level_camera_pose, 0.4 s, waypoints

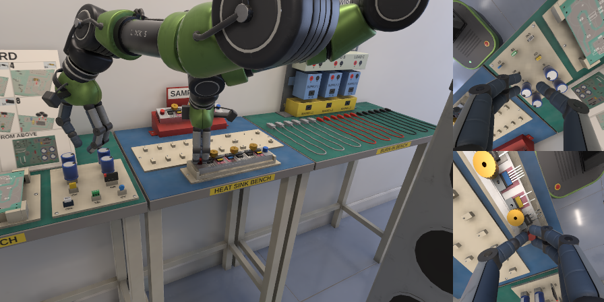R -43 346 673, 0 100 0, 14 0 -99, 2, tips 0 -9 145, 12 9 146, -12 11 146. L -278 279 574, 0 100 0, -96 0 28, 24, tips 0 21 145, 12 -20 146, -12 -20 146. Base. Camera 392, 3 43 90, 100 -7 0
R489586418500600500514500401002t500500500i500500500m500500500 L431570393500600500404500528024t500500500i500500500m500500500 B500500500

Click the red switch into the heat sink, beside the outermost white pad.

R489586418500600500514500401000t500514494i500490496m500491496 Li500501500m500501500
